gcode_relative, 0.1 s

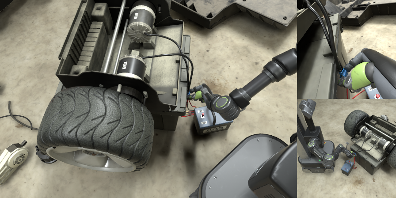R 485 -72 257, 63 50 -59, 40 -86 -31, 8, tips 16 32 114, 21 62 112, 7 51 61, -12 48 55, -26 45 51. Camera 172 295 1119, 42 -23 -88, -63 -77 -10

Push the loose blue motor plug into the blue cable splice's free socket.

G91 G1 X0.3 Y-2.3 Z1.0 A0.4 B-0.9 C0.5 S0.0
